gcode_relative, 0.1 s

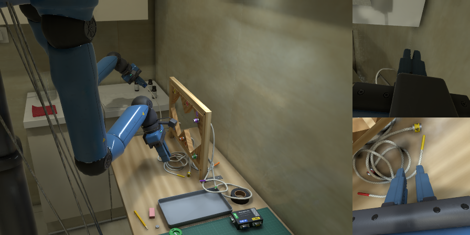R 419 -36 64, 32 -23 -92, -59 -80 -1, 20. L 590 543 142, 71 -2 -70, 70 -9 71, 5. Base. Camera -73 -957 731, 45 78 -43, 87 -49 2

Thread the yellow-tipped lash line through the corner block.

T1 G91 G1 X-0.6 Y-6.5 Z-9.9 A-0.2 B0.0 C-9.4 S19.7
T2 G91 G1 X3.9 Y-29.6 Z-9.3 A-1.4 B1.5 C-0.6 S0.0
